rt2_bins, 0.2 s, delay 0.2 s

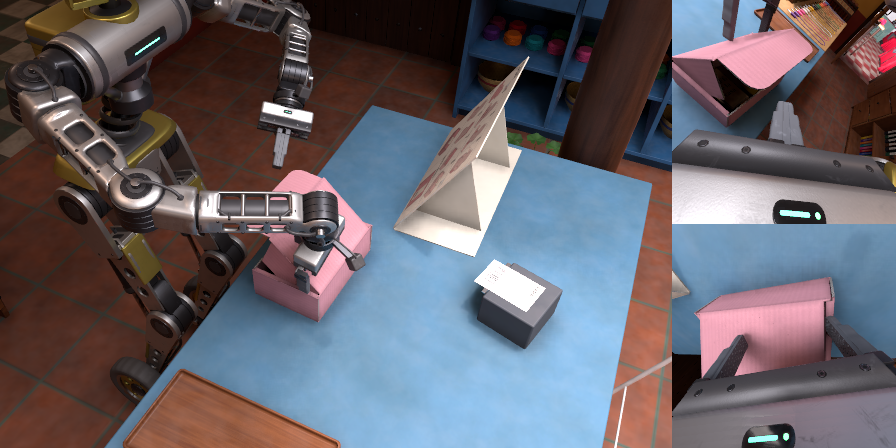R 548 -108 105, -16 29 -95, -3 -96 -28, 109. L 367 44 175, 28 -83 -49, -86 -44 25, 0. Base. Camera 942 -834 1023, -32 64 -70, 89 46 1

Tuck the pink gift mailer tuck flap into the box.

0 128 128 128 128 128 128 0 130 109 129 132 122 129 255 128 128 128
